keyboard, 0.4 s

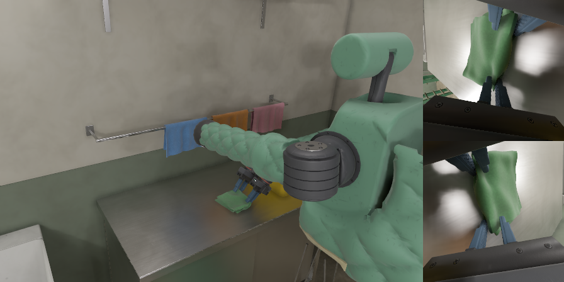R 165 919 1453, -50 79 -35, -70 -61 -37, 27. L 216 919 1360, -58 78 -23, 69 62 37, 9. Base. Camera 948, 1 40 92, 100 -3 0

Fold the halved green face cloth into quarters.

R> d1 r2 w1 L> d1 r2 z20
